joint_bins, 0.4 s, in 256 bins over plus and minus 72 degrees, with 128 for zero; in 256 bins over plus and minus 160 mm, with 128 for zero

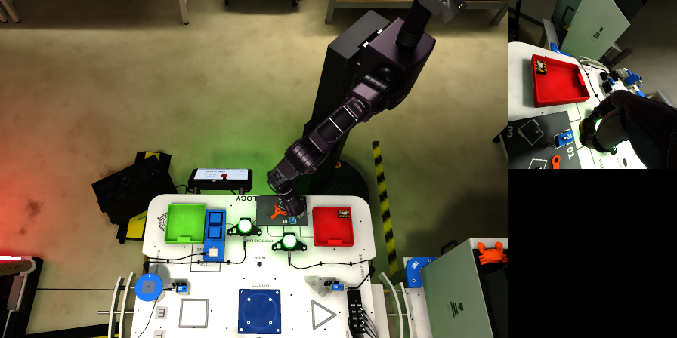R joints 6 94 -114 101 99 55 -6, 77 -470 104, -1 0 -100, 99 -13 -1, 13, tips 13 22 104, 13 56 105, 6 38 53, -8 35 47, -18 35 43. Torso joints 881. Base. Camera 339 -970 1523, -31 33 -89, 72 70 0

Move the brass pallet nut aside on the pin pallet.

123 125 123 125 163 135 153 0 128 128 128 128 128 128 128 128 128 127 129 127 128 128 128 128 128 128 128
